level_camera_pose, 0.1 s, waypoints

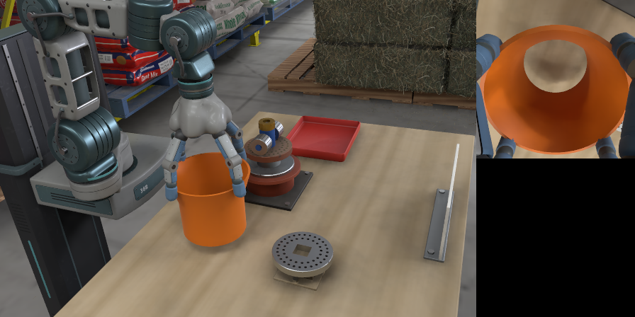R -93 451 767, 0 100 0, 69 0 -73, 150, tips 0 -83 158, 85 0 158, 0 85 158, -84 0 159. Base. Camera 605, -4 48 87, 100 8 0
R477613442500600500569500427150t500500500i500500500m500500500r500500500 B500500500

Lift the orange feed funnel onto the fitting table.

R476617441501600500565500424135t500535502i444500499m500444499r555500499 B501500500
